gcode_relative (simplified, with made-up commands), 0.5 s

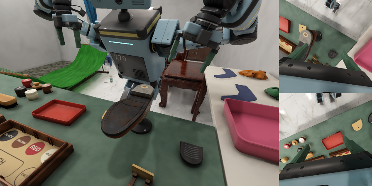R 417 -112 302, 0 0 -100, 0 100 0, 110. L 344 421 279, 9 -24 -97, -39 89 -26, 110. Base. Camera 825 503 400, -77 -43 -47, -50 86 3

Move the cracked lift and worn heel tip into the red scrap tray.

T2 G91 G1 X11.0 Y-14.3 Z-23.7 A-4.4 B1.4 C-1.9 S110.0
